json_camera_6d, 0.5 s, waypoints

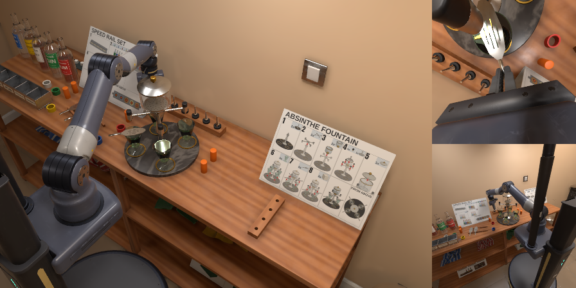R -270 -195 1835, 5 84 55, -98 16 -15, 7. Base. Camera 1290, 0 -71 -71
{"arm": {"position": [-0.270, -0.195, 1.835], "rotation": [0.209, 0.528, -0.823, -0.977, 0.155, -0.148], "gripper": 0.007}, "base": [0.000, 0.000, 0.000]}

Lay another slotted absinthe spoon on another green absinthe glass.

{"arm": {"position": [-0.270, -0.193, 1.838], "rotation": [0.217, 0.526, -0.822, -0.975, 0.162, -0.154], "gripper": 0.030}, "base": [0.000, 0.000, 0.000]}
